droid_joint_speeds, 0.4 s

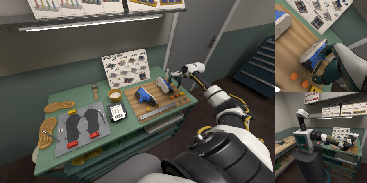R joints 11 64 77 72 -59 -17, 454 -613 127, 0 0 -100, 100 5 0, 64, tips 15 7 124, 24 86 125, 7 86 125, -10 40 66, -21 39 59. Torso joints 416. Base. Head -30 45. Camera 64 -50 670, 61 -35 -71, -50 -87 0

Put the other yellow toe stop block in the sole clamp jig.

[-0.01, 0.01, 0.02, 0.00, 0.00, 0.02, 0.33, 0.000, 0.000, 0.000, 0.000, 0.000, 0.000, 0.000, 0.000, 0.000, 0.000, 0.000, 0.000, 0.000, 0.000, 0.000, 0.000, -0.016, -0.090, -0.188, 0.00, 0.00]
